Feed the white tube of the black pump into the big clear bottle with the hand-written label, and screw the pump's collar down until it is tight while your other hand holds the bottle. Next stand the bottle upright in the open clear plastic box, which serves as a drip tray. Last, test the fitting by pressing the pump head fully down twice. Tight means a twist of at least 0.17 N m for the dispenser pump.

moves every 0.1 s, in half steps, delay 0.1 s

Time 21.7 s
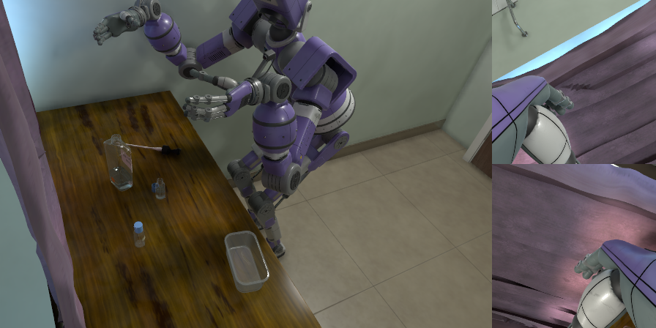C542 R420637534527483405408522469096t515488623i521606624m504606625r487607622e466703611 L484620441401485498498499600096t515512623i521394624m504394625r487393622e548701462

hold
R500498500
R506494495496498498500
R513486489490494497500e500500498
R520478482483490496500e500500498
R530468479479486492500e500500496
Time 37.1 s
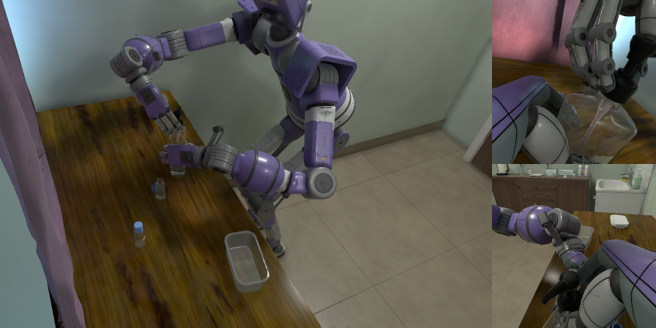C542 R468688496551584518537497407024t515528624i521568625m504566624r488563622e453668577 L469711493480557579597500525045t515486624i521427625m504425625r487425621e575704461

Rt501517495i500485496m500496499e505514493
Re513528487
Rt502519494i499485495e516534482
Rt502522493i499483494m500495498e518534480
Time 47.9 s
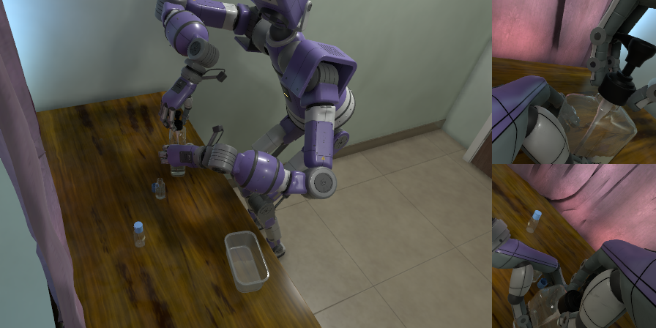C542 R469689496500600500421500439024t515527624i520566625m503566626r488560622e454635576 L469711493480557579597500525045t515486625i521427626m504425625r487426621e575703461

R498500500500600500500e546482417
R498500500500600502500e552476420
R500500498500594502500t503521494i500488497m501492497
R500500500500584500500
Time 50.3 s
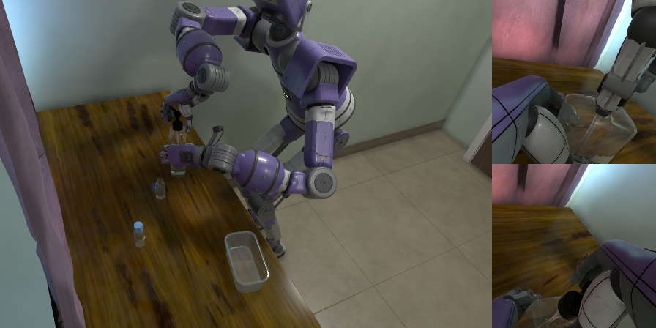C542 R468689496500600500414500551063t515508624i521586626m504585626r487586622e468634553 L469711493480557579597500525045t515486625i521427626m504426625r487426621e575703461

Lt499474495r501503499
hold
R498500502
R496500504
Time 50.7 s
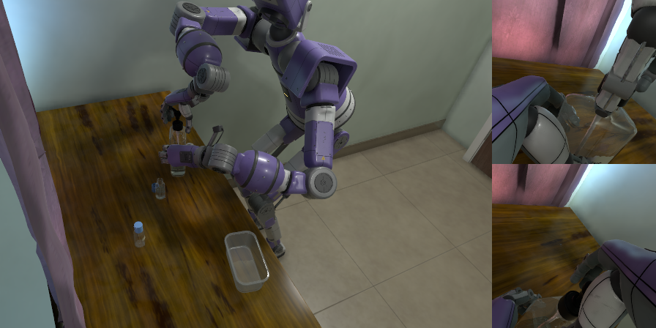C542 R468689496500600500414500551063t515508624i521586626m504585626r487586622e468634553 L469711493480557579597500525045t515486625i521427626m504425625r487426621e575703461

R495500507
R497500506500488500500
R496500504500472500500
R498500502500450500500
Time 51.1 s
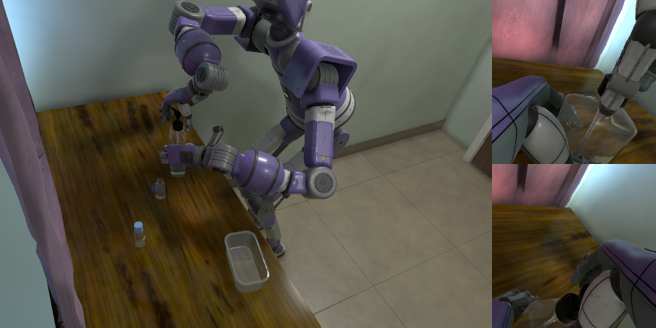C542 R468689497500600500411500545063t515508624i521586626m504585626r487586622e466634556 L469711493480557579597500525045t515486625i521427626m504425625r487425621e575703461

R500500502500432500500e478468542
R502500500500418500500e474458559
R502498502500406500500
R500500502500402500500
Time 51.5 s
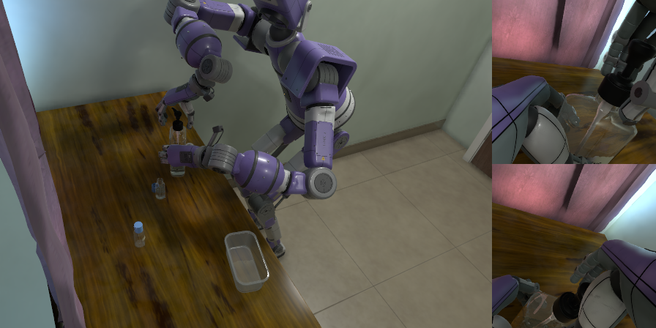C542 R468689497500600500400500494063t515508624i521586626m504585626r488586622e460628568 L469711493480557579597500525045t515486625i521427626m504425625r487425621e575704461

R500500500500404500500
R500500500500402500500
R500500502500402500500
R500500502500402498500e474526575
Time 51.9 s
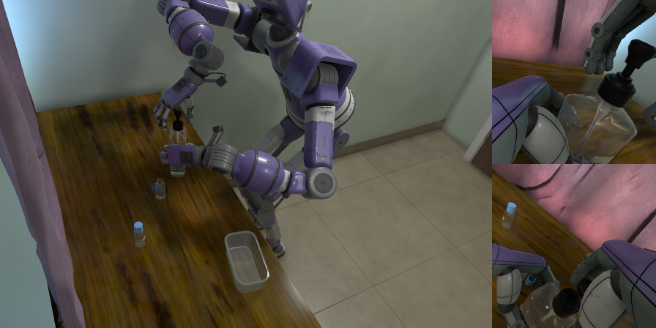C542 R468689497499600500429499429063t515508624i521586626m504585626r488586622e452632585 L469711493480557579597500525045t515486625i521427626m504425625r487425621e575704461

R500502502500402498500
R498500500500404500500
R498500500500408500500
R496500500500410498500
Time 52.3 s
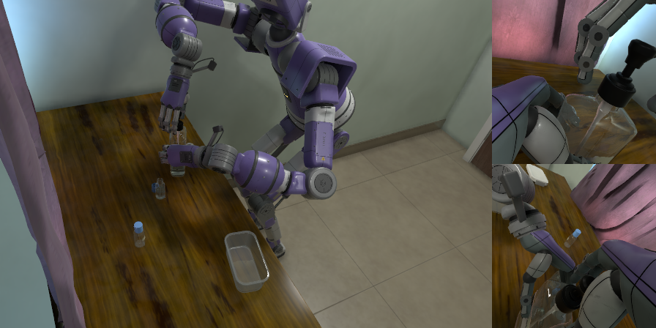C542 R468689498499600500493500400063t515508624i521586626m504585626r488586622e448638594 L469711493480557579597500525045t515486625i521427626m504425625r487425621e575704461

R498500500500410498500
R498500500500410500500
R500502500500404502500e508536443
R500502500500400500500
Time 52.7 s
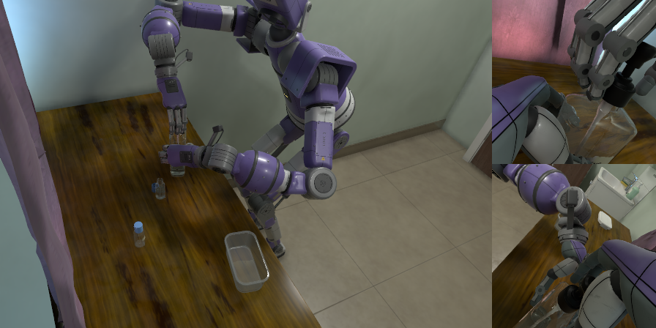C542 R468689498500600500556500417063t515508624i521586626m504585626r488586622e448648588 L469711493480557579597500525045t515486625i521427626m504425625r487425621e575704461

R500500500500398500500
R500502500500402500500e533500408
R500500498500412502500
R502500496500426502500
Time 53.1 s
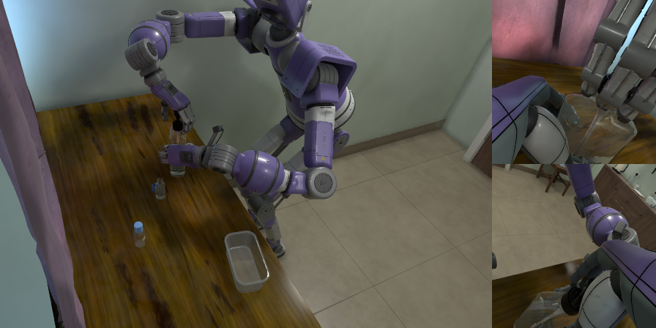C542 R468689498501600499596499474063t515508624i521586626m504585626r488586622e455650570 L469711493480557579597500525045t515486625i521427626m504425625r487425621e575703461

R505502493500442502500
R503500492500462504500
Lt501474495r500503500
R500500500502496502500
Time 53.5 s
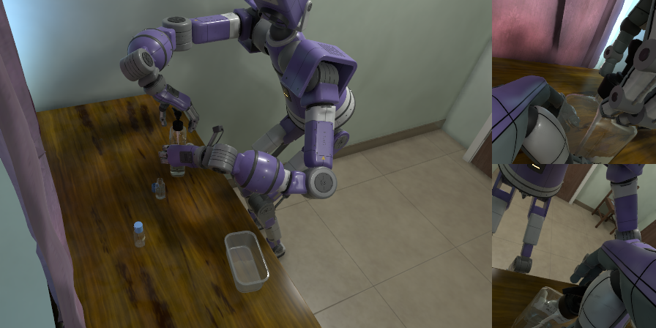C542 R469689496500600499599500510063t515508624i521586626m504585626r488586622e460649560 L469711493480557579597500525045t515486625i521427626m504425625r487425621e575703461

hold
hold
R500500498t500506500i500497500m500495500r500495500
Rt500511500i500491500m500489500r500490500
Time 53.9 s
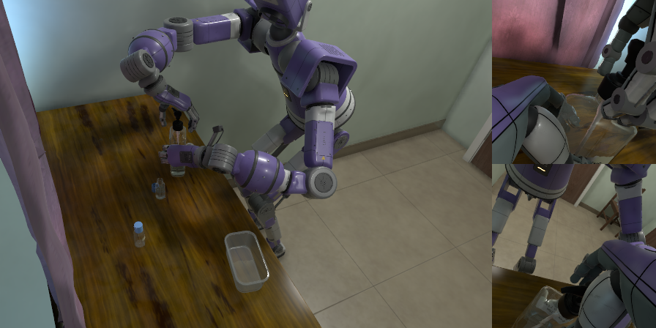C542 R469689497500600500599500511063t515508624i521586626m504585626r488586622e461649560 L469711493480557579597500525045t515486625i521427626m504425625r487425622e575703461

Rt500512500i500490500m500487500r500488500
Rt500511500i500489500m500487500r500488499
Rt500510500i500487500m500487500r500487499
Rt500510500i500488500m500493500r500494500
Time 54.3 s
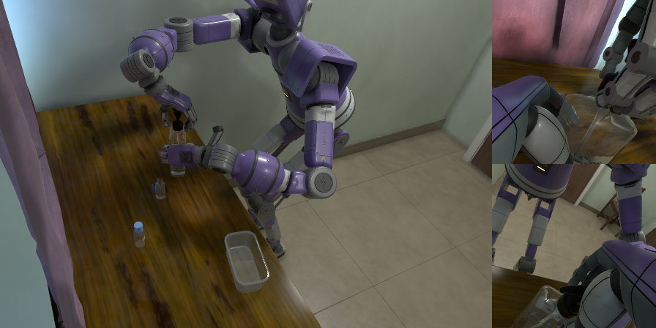C542 R469689496500600500599500511035t515522625i521573626m504570626r488571622e461649559 L469711493480557579597500525045t515486625i521427626m504425625r487425622e575703461

Rt500504500m500498499r500495500
Rt501504499i500496499m500496498r500494500
Rt502514496i499491497m500493498r500493500
Rt502518494i499490496m500492497
